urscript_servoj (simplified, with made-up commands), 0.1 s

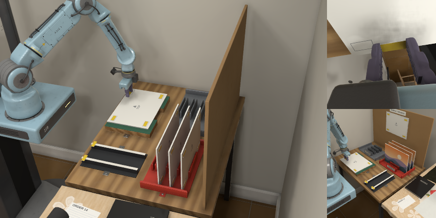R joints -61 55 -14 105 23 27 18, 378 391 70, 1 0 -100, 1 -100 0, 33. Torso joints 581. Base. Camera 1095 -1105 1181, -28 75 -60, 95 32 -4
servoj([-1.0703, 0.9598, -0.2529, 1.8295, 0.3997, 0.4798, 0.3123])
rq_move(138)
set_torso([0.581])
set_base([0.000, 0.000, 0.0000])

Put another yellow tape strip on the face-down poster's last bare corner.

servoj([-1.1471, 0.9971, -0.2860, 1.7255, 0.3751, 0.5666, 0.3722])
rq_move(150)
set_base([0.000, 0.000, -0.0001])
